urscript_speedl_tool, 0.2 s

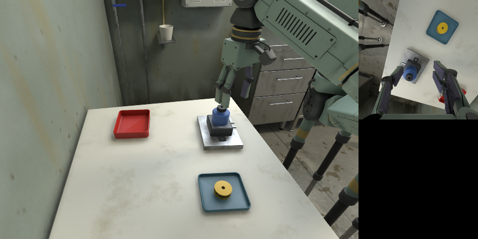R 150 276 480, 0 100 -1, -86 -1 -51, 70. Base. Camera 1340, 1 60 80, 100 -1 0

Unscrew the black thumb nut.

speedl(in_tool([-0.192, -0.086, 0.065, 0.01, -0.04, 1.85]), a=5)
rq_move(152)
set_base([0.000, 0.000, 0.00])
